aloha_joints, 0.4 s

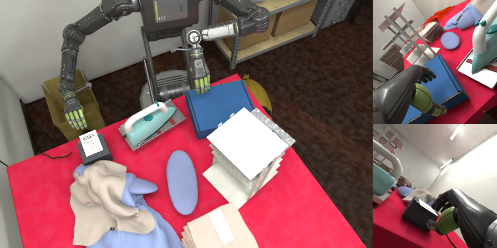R joints -16 60 9 82 -2 27 61, 504 -509 82, 79 17 -59, 57 12 81, 30, tips 15 24 124, 21 69 125, 4 69 125, -13 70 122, -27 72 110. L joints 94 27 -100 124 44 -88 101, 446 39 129, 13 -1 -99, -99 0 -13, 76, tips 15 -1 125, 21 -92 126, 4 -92 126, -12 -93 122, -28 -93 108. Torso joints 380. Base. Camera 1316 -208 1309, -49 11 -86, 24 97 -1
[1.640, 0.477, -1.748, 2.169, 0.768, -1.532, 1.766, 0.79, 0.015, -0.001, 0.125, 0.021, -0.092, 0.126, 0.004, -0.092, 0.126, -0.012, -0.093, 0.122, -0.028, -0.093, 0.108, -0.272, 1.040, 0.159, 1.436, -0.033, 0.464, 1.068, 0.31, 0.015, 0.024, 0.124, 0.021, 0.069, 0.125, 0.004, 0.069, 0.125, -0.013, 0.070, 0.122, -0.027, 0.072, 0.110, 0.380, 0.000, 0.000, 0.000]

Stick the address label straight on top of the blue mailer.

[1.640, 0.477, -1.748, 2.168, 0.768, -1.532, 1.766, 0.79, 0.015, -0.001, 0.124, 0.021, -0.091, 0.125, 0.004, -0.092, 0.125, -0.012, -0.093, 0.122, -0.028, -0.094, 0.108, -0.091, 1.022, 0.008, 1.367, -0.060, 0.442, 1.069, 0.31, 0.015, 0.024, 0.124, 0.021, 0.069, 0.125, 0.004, 0.069, 0.125, -0.013, 0.070, 0.122, -0.027, 0.072, 0.110, 0.380, 0.000, 0.000, 0.000]
